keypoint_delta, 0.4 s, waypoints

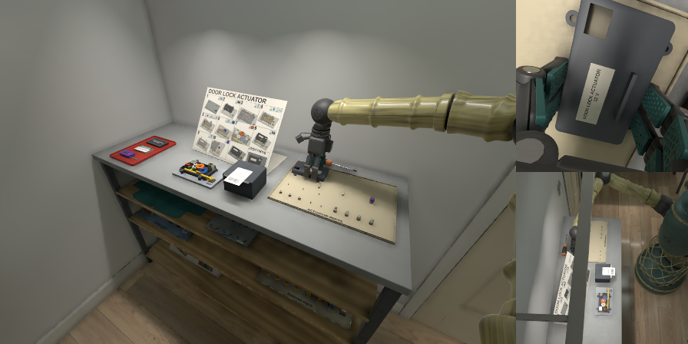R 221 462 713, -1 100 0, 50 1 87, 75. Base. Camera 490, 0 55 83, 100 0 0

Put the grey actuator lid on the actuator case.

R499450499503500509498500490 B500500500
